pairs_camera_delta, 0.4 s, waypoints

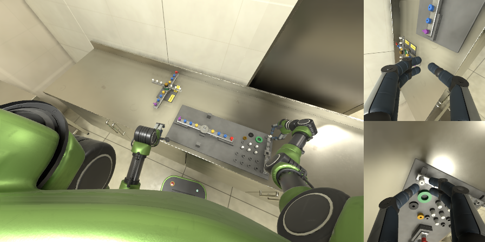R 636 97 920, -1 54 84, 15 83 -53, 19, tips 0 -19 146, 12 17 147, -12 17 147. L -125 48 802, 19 -35 92, -16 91 38, 13, tips 0 16 145, 12 -14 146, -12 -14 146. Base. Camera 941, 0 -47 -88

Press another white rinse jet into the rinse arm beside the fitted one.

R: position x=-13 y=+1 z=-6 rotation rx=+0.0 ry=+0.2 rz=+0.5 grip=-1 thumb thumb_x=+0 thumb_y=+1 thumb_z=-1 index index_x=+0 index_y=+0 index_z=+0 middle middle_x=+0 middle_y=+0 middle_z=+0 | L: position x=+1 y=+0 z=+0 grip=+1 thumb thumb_x=+0 thumb_y=+0 thumb_z=+0 index index_x=+0 index_y=+0 index_z=+0 middle middle_x=+0 middle_y=+0 middle_z=+0 | base forward=+0 left=+0 turn_left=+0.0
